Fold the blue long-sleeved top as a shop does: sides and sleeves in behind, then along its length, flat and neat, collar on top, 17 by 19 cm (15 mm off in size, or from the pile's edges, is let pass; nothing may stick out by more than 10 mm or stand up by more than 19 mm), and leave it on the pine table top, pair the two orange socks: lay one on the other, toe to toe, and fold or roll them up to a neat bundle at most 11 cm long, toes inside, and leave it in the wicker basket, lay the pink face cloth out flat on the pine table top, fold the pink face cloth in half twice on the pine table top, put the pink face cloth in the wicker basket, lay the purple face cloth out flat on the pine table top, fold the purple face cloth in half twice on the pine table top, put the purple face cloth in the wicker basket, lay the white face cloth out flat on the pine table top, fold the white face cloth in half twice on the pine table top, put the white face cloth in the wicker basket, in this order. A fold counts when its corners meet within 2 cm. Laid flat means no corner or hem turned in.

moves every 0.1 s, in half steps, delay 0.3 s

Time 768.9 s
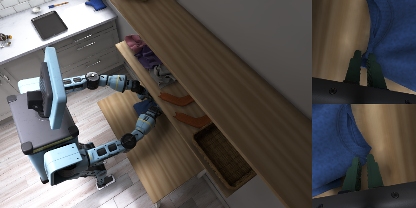C559 R499853448524582551574450546015e446787357 L484853472557582498426550455012e380783468

R508492504500500497500 L508492504502498499500
R505484504502500496500 L505486504502498496500
R506478501502502496500 L505478504504500495500
R500470500502500496503 L500470503502500496503
R496466491 L491466501500500497500
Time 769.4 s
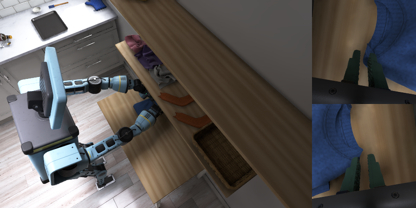C559 R503852450524582552573449546015e441785365 L488852474557582499426550455015e385783460

R491460484502500499500 L480462500502500499505
R485454476502500499500 L473454497502500499500
R486462478502500499500 L473462497e472468550
R493480488
R497498500500500500503 L497498500
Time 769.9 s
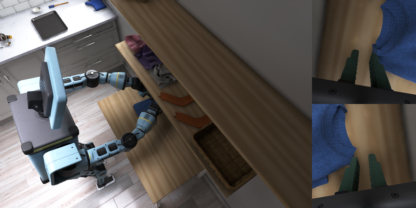C559 R502844448527580553572447544018e449784355 L486844475560580501428554456020e379778472

hold
hold
hold
hold
hold
